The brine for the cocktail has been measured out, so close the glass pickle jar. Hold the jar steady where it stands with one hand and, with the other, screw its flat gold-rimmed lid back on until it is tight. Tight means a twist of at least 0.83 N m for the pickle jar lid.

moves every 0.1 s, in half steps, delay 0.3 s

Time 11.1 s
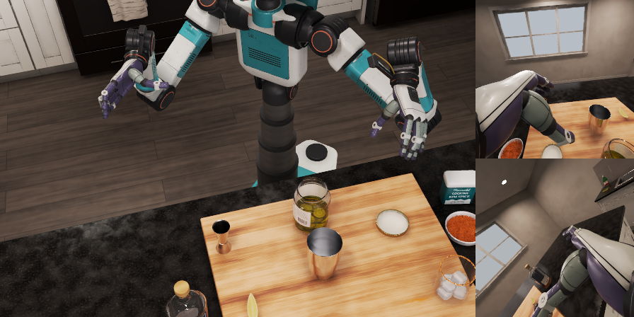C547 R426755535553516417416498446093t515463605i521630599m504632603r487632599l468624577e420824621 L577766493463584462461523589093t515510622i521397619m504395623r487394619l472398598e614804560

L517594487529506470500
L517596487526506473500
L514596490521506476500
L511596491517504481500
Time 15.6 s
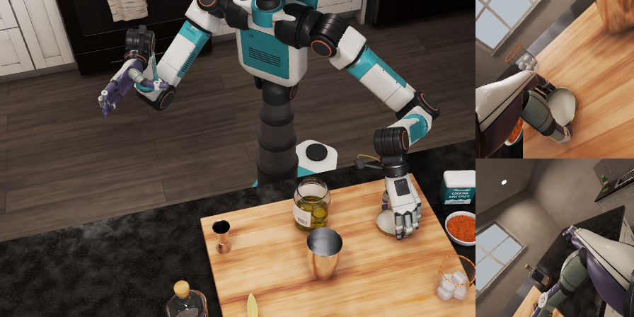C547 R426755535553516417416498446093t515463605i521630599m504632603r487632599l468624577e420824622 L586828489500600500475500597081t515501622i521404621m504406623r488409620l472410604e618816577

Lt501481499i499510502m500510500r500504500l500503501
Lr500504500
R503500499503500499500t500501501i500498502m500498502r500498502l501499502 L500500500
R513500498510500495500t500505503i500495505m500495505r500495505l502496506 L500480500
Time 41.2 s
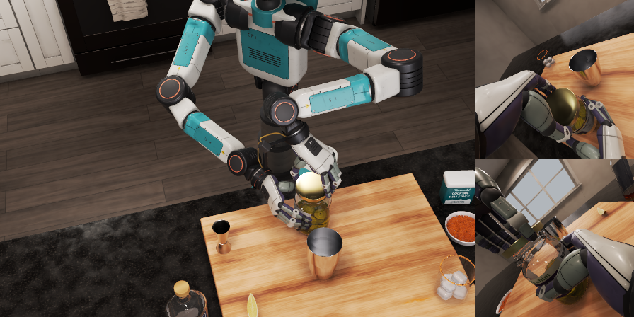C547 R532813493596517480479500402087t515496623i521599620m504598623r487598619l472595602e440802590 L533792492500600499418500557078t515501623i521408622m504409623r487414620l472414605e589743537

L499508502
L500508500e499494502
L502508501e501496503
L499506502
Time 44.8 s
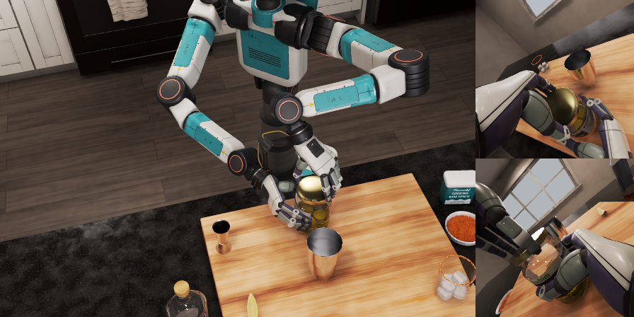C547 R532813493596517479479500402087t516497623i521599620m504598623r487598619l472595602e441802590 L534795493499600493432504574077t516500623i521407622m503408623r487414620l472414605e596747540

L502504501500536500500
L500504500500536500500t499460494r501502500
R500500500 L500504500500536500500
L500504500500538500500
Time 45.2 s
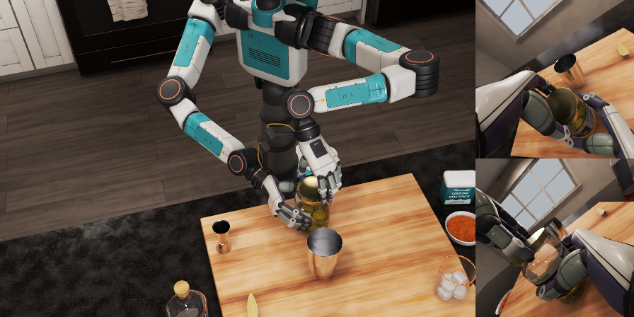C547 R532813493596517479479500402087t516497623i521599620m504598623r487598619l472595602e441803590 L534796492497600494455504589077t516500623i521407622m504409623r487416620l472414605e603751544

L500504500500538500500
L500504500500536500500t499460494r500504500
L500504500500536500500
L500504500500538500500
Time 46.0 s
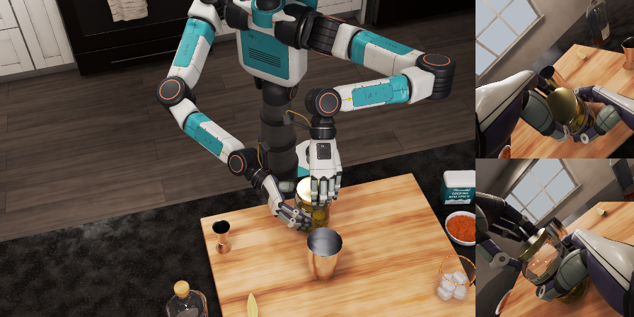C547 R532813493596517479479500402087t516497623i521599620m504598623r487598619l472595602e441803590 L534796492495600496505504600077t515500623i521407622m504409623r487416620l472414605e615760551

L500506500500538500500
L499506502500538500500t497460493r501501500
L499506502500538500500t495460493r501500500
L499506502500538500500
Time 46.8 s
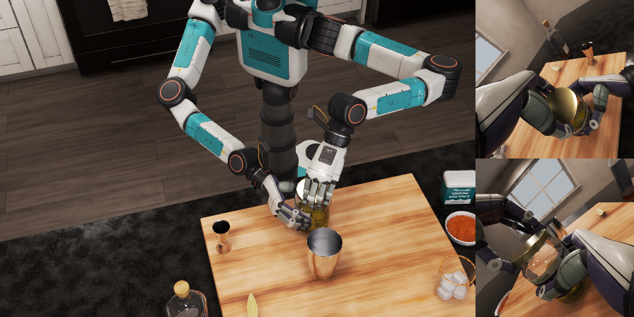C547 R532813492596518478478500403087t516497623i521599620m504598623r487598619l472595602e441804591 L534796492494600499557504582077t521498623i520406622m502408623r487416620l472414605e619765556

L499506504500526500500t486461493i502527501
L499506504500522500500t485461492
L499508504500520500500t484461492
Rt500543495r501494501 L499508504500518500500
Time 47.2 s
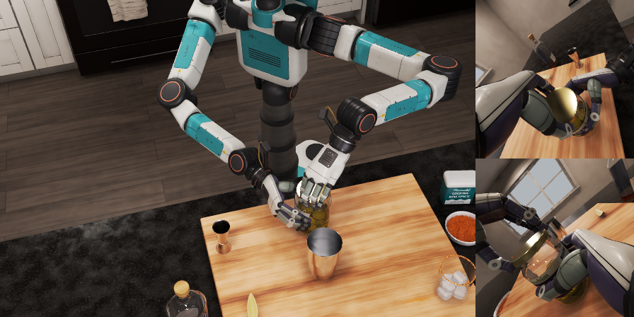C547 R531813492596518477477500403087t516496623i521599620m504598623r487598619l472595602e441805591 L534796492493600500572505569077t521498623i519406622m503408623r487416620l472414605e619765556

L498508506501520498500t482461492
L498508506501520498500
L498508506501518498500t481461492i503528502r501503499
L498508506501518498500
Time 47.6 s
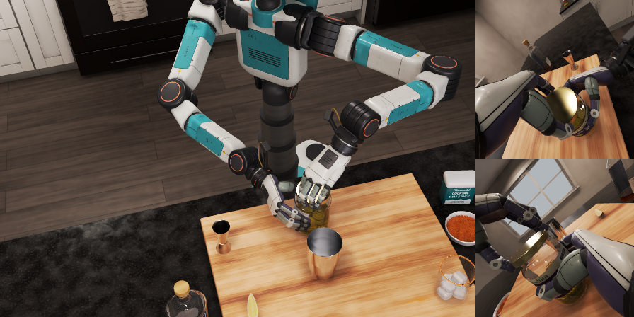C547 R531813492596518477476500403087t516497623i521599620m504598623r487598619l472595602e441806591 L534796491493600501577505564077t520498623i519405621m503408623r487416620l472414605e619765556

L498508506501520498500
L500508506501520498500r501501500
R500500500500500500500 L500500500500500500500
hold
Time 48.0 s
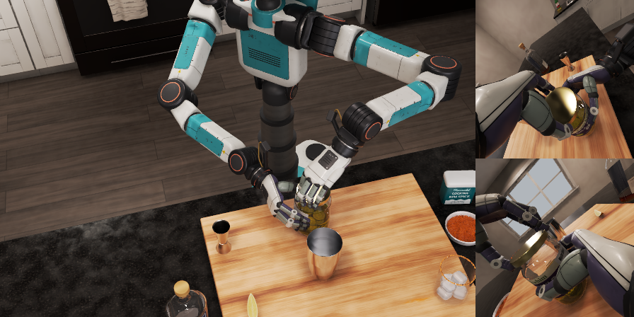C547 R531813492595518476476500403086t516497623i521599620m504598623r488598619l472595602e441806592 L533796491493600501581505558078t518499623i520405622m503408623r487416619l472414605e619765555

Rt498542495r500494501 Lt484460491i502526501m503518498r501504500
hold
hold
hold
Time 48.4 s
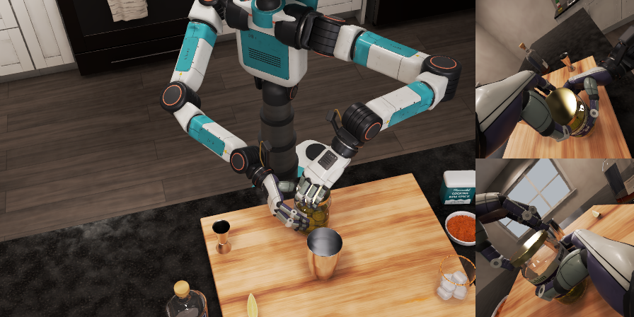C547 R531813492595518473473499404086t517497623i521599620m504597623r488598619l472595602e443809593 L533796491492600501580505560078t514500623i522406622m504408623r487415619l472414605e619765555

R499500502
L500500500500500500500t487460492r501505500
hold
hold
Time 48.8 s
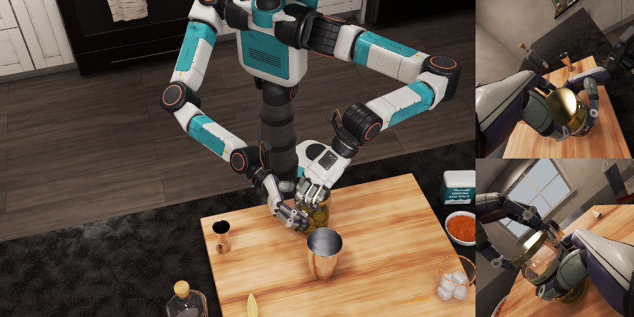C547 R531813492595518473473500404086t517497623i521599620m504597623r488598619l472595602e443809593 L533796491493600502580505560078t514499623i523406622m505407623r487415619l472414605e619765555

Lt490460492i499525501r501506500
Rt497528499i500489502m501491500r500496501 Lt493473498i499516502m501512500r501504500
R499500504500492500500t499507501i500498501m500498501r500499500 L501498503498510499500t498494500i500504501m500503500r500501500
R497498503500490500500t500499500i500501500m500501500r500501500 L503498503498512499500t500501500i501500500m500499500r500499500
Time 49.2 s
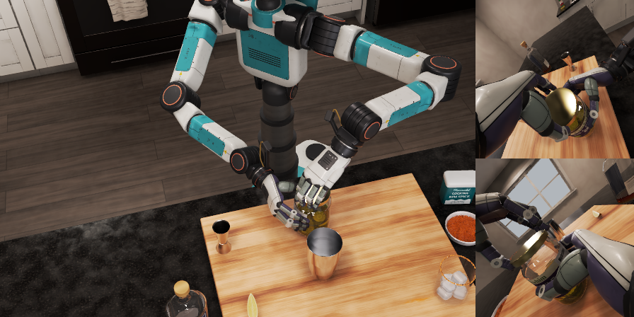C547 R531813492595518473473500404086t517497623i521599620m504597622r488598619l472595602e443809593 L533796491492600502578505562078t512499623i523406622m505407623r488415619l472414605e619765555

Ri500500499l500501500 L503498503498510499500i501500500l500499500
R499498502500492500500t501500500i500500499m500501500r500501500l500501499 Lt498500500i501499500m501499500r500498500l500498499
R499498502t500501500i500501499m500501500r500502500l500502499 Lt498501500m500499500
R495498502t500498499i500504497m500504500r500504500l500503498 L499494502t498503499i500497499m500496500r500496500l500496499
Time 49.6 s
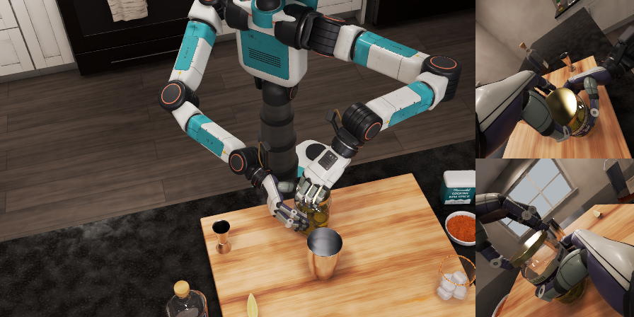C547 R530813492596517476476500403091t517494623i521600620m504599623r488599619l472595602e441806591 L533796491493600501581505559082t514502623i523404621m505406623r488414619l472414605e619765555

R485496506502496501500t499491496i500510494m500509498r500507499l500507496 L499482502t500505499i499494498m500492500r500491500l500492497
R471492509t502486494i500512494m500513496r500513495l500510493 L501464504498500499500t501506499i498492497m499489499r500488500l500490495
R449488514500496500500t497490496l500509494 L504440512491500501500t502507500m499493500r500487501
R432482519t498496498i500504498r500507497 L504428525484500503500t502504500i499498499l500493496
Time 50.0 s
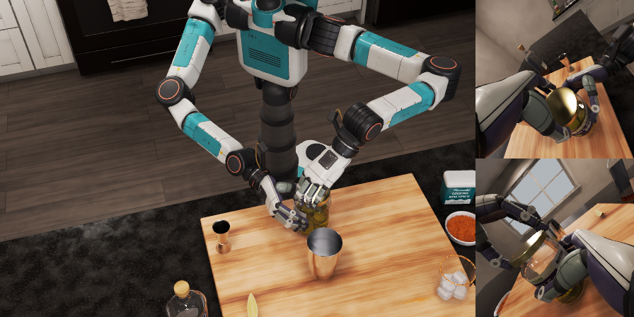C547 R529813492596517479479500402093t517493622i521603618m504601623r487602619l472598600e438801591 L533795491493600501582505558086t512503622i524402621m505403623r488411619l472411604e618764555

R426470517500496500500i501500500m500502499l500503498 L507438536477500505500r500496500
R435462516i500498501 L508454543473500505500r500497499
R450456510 L510464544470502507500
R461456508 L507470542470502507500
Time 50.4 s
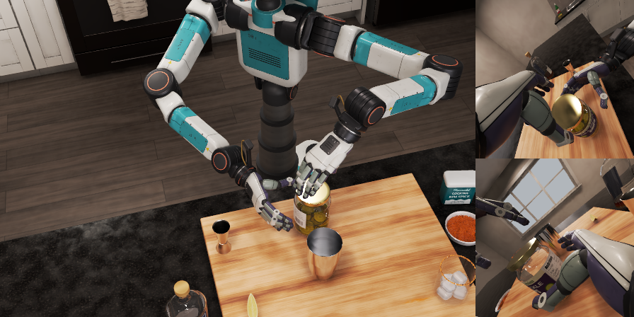C547 R517810495597518481481500402093t515482618i521613613m504613619r487613615l472608594e426791594 L534783494491599492581512557093t514510622i522396619m504394623r487397621l472400599e621765558

R471462505 L505474540475500504500
R482474504 L505478534480500504500
R490486503 L504484525484500503500
L504488518489500502500
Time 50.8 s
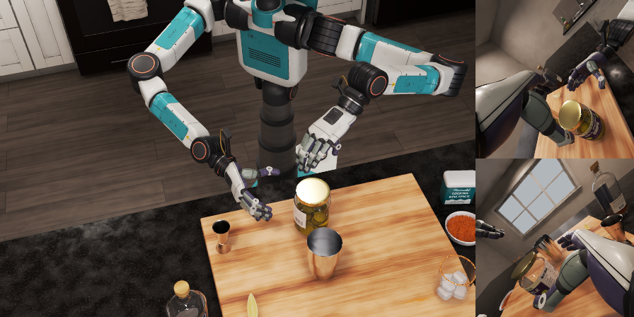C547 R507800497597518482482500402093t515482618i521611614m504613618r487613615l472609593e419780596 L536775503487595471581528552093t515510622i522396619m504395623r487394620l472399598e627771566

hold
hold
R502498501
hold
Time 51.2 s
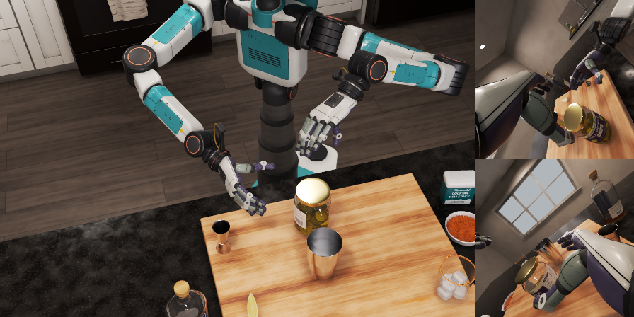C547 R505798497597518482482500402093t515482618i521611614m504613618r487613615l472609593e418778596 L537772507485591460580535549093t515510622i522396619m504395623r487394620l472399598e629774570

R500500500 L498500499
R497500501
L498498499
hold
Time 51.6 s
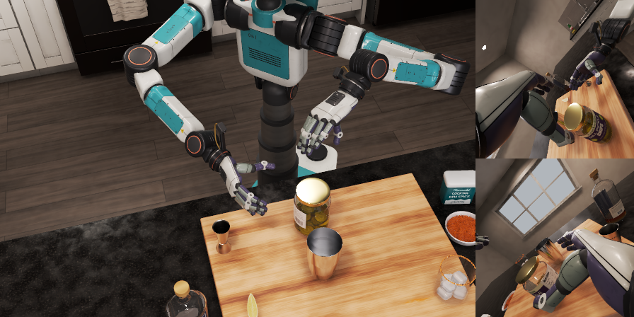C547 R505798498597518482482500402093t515482618i521611614m504613618r487613615l472609593e418778596 L537772508485591460580535549093t515510622i522396619m504395623r487394620l472399598e629774570

R500498500
R502498501
hold
hold
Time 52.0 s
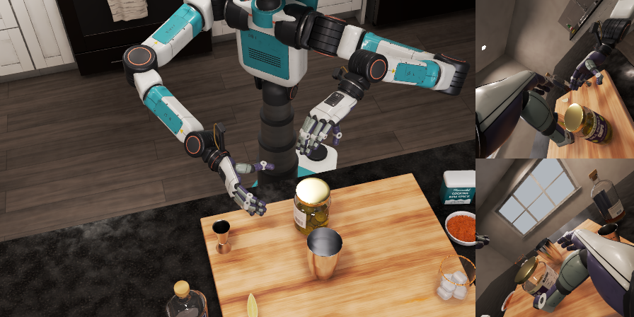C547 R505798498597518482482500402093t515482618i521611614m504613618r487613615l472609593e418778596 L536772507485591461580535549093t515510622i522396619m504395623r487394620l472399598e629774569

hold
hold
hold
hold
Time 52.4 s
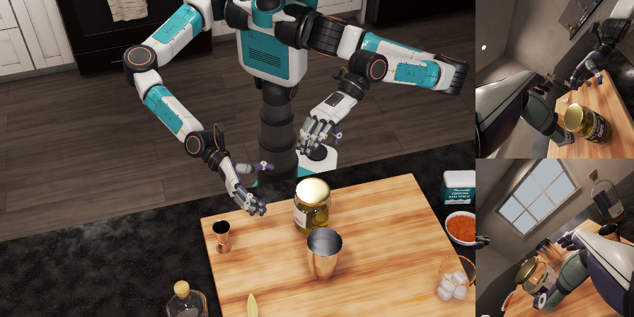C547 R505798497597518482482500402093t515482618i521611614m504613618r487613615l472609593e418778596 L536772507485591461580535549093t515510622i522396619m504395623r487394620l472399598e629774569

hold
hold
hold
hold
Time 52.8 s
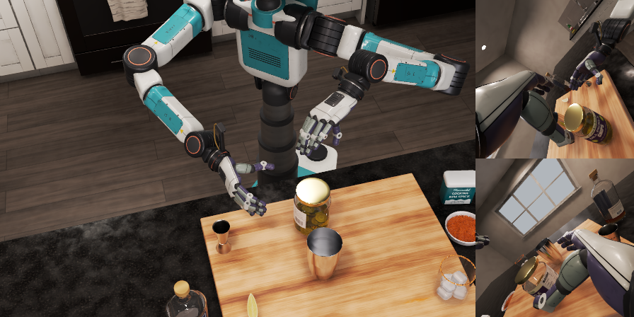C547 R505798498597518482482500402093t515482618i521611614m504613618r487613615l472609593e418778596 L537771507485591461580535549093t515510622i522396619m504395623r487394620l472399598e629774569

hold
hold
hold
hold
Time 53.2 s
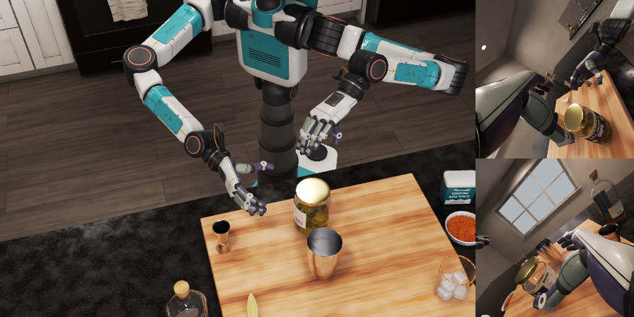C547 R505798498597518482482500402093t515482618i521611614m504613618r487613615l472609593e418778596 L537771507485591461580535549093t515510622i522396619m504395623r487394620l472399598e629774569

hold
hold
hold
hold
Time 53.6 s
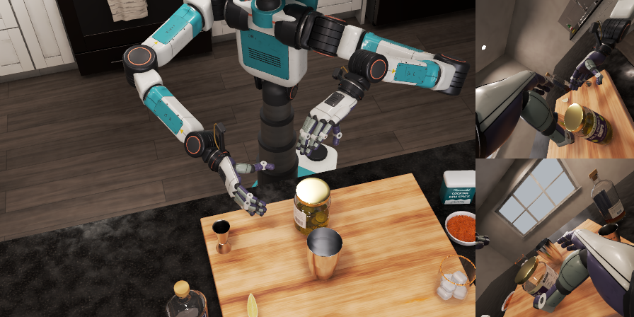C547 R505798498597518482482500402093t515482618i521611614m504613618r487613615l472609593e418778596 L537771507485591461580535549093t515510622i522396619m504395623r487394620l472399598e629774569

hold
hold
hold
hold
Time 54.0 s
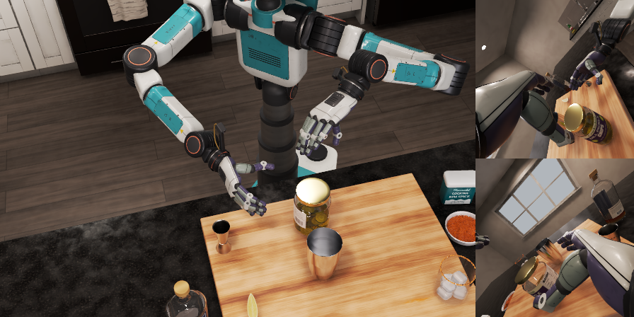C547 R505798498597518482482500402093t515482618i521611614m504613618r487613615l472609593e418778596 L537772507485591461580535549093t515510622i522396619m504395623r487394620l472399598e629774569

hold
hold
hold
hold
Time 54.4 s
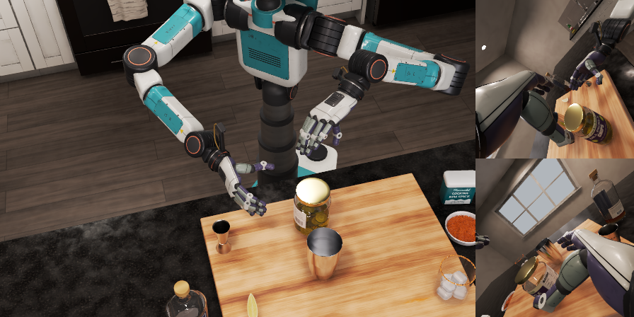C547 R505798498597518482482500402093t515482618i521611614m504613618r487613615l472609593e418778596 L537772507485591461580535549093t515510622i522396619m504395623r487394620l472399598e629774569

hold
hold
hold
hold
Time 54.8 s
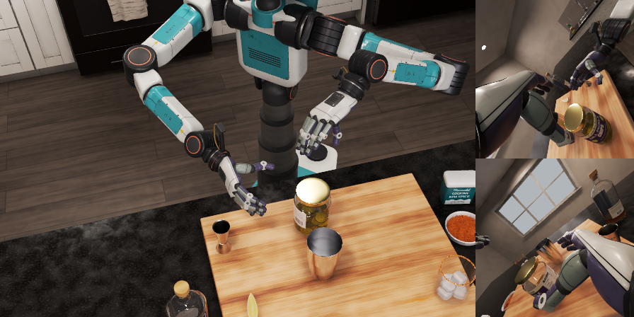C547 R505798498597518482482500402093t515482618i521611614m504613618r487613615l472609593e418778596 L537772507485591461580535549093t515510622i522396619m504395623r487394620l472399598e629774569

hold
hold
hold
R500500500 L500500500
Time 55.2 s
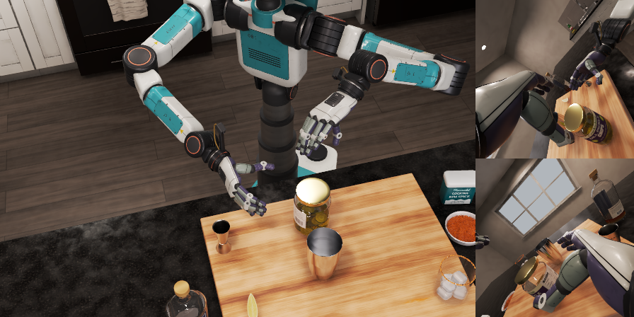C547 R505798497597518482482500402093t515482618i521611614m504613618r487613615l472609593e418778597 L536772507485591461580535549093t515510622i522396619m504395623r487394620l472399598e629774569

R502500501 L502500501
hold
R502498501
hold
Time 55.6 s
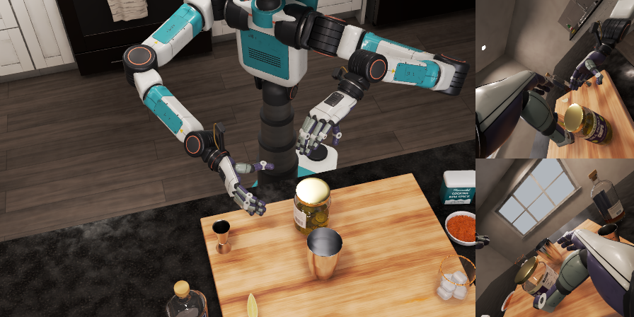C547 R505798498597518482482500402093t515482618i521611614m504613618r487613615l472609593e418778597 L536772507485591461580535549093t515510622i522396619m504395623r487394620l472399598e629774569

hold
hold
hold
hold
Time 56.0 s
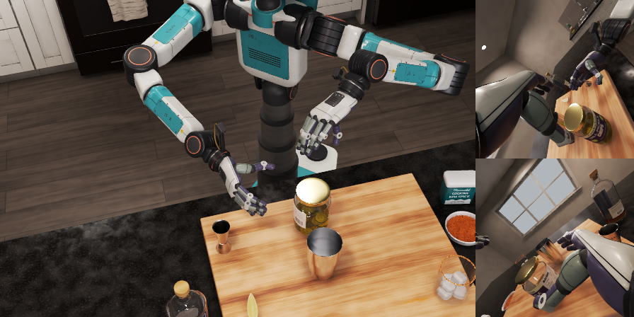C547 R505798497597518482482500402093t515482618i521611614m504613618r487613615l472609593e418778596 L537772507485591461580535549093t515510622i522396619m504395623r487394620l472399598e629774569

hold
hold
hold
hold
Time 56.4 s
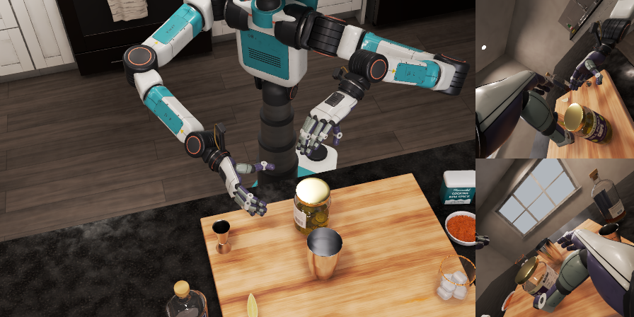C547 R505798497597518482482500402093t515482618i521611614m504613618r487613615l472609593e418778596 L537772507485591461580535549093t515510622i522396619m504395623r487394620l472399598e629774569

hold
hold
hold
hold
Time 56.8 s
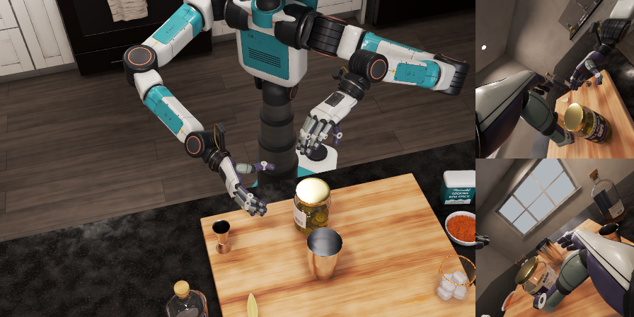C547 R505798497597518482482500402093t515482618i521611614m504613618r487613615l472609593e418778596 L537772507485591461580535549093t515510622i522396619m504395623r487394620l472399598e629774569

hold
hold
hold
hold
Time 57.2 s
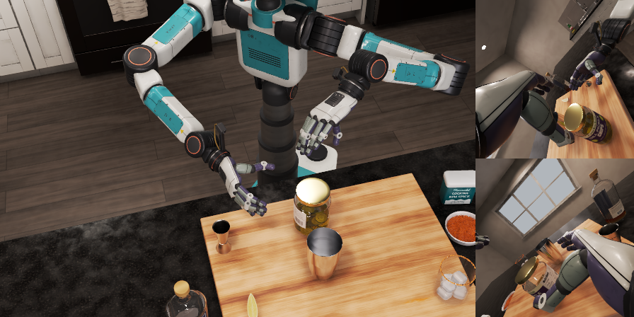C547 R505798497597518482482500402093t515482618i521611614m504613618r487613615l472609593e418778596 L537772507485591461580535549093t515510622i522396619m504395623r487394620l472399598e629774569

hold
hold
R499498504 L499498502
hold
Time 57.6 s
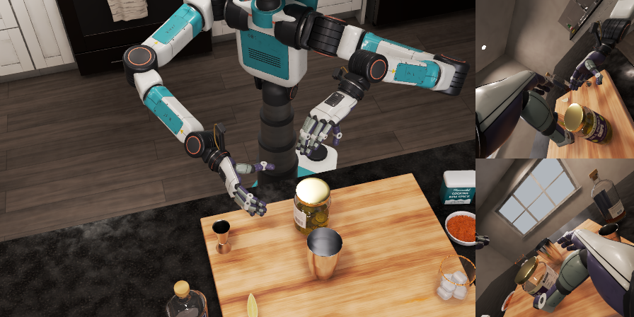C547 R505798497597518482482500402093t515482618i521611614m504613618r487613615l472609593e418778596 L537772507485591461580535549093t515510622i522396619m504395623r487394620l472399598e629774569

hold
hold
hold
hold
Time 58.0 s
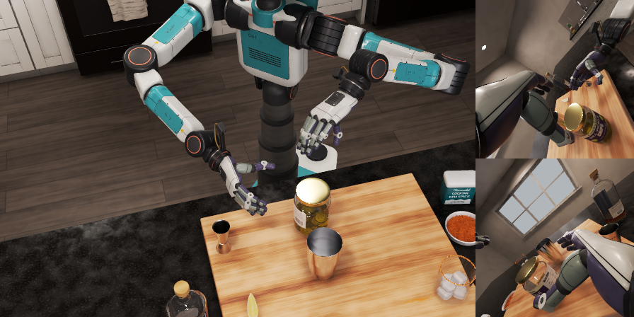C547 R505798498597518482482500402093t515482618i521611614m504613618r487613615l472609593e418778596 L537772507485591461580535549093t515510622i522396619m504395623r487394620l472399598e629774569

hold
R502498501 L501500503
hold
hold
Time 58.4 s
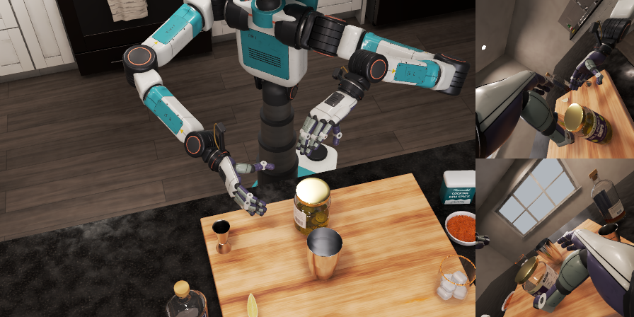C547 R505798498597518482482500402093t515482618i521611614m504613618r487613615l472609593e418778596 L536772507485591461580535549093t515510622i522396619m504395623r487394620l472399598e629774569

L500498500
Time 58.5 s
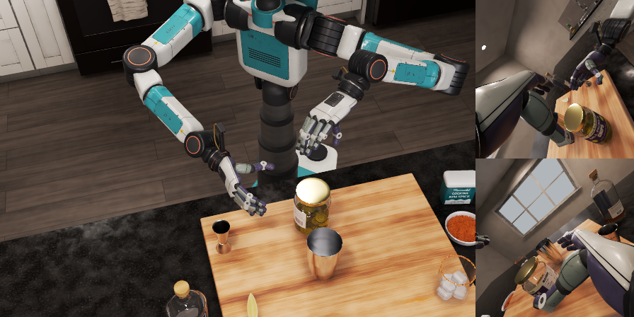C547 R505798498597518482482500402093t515482618i521611614m504613618r487613615l472609593e418778596 L536772507485591461580535549093t515510622i522396619m504395623r487394620l472399598e629774569

done
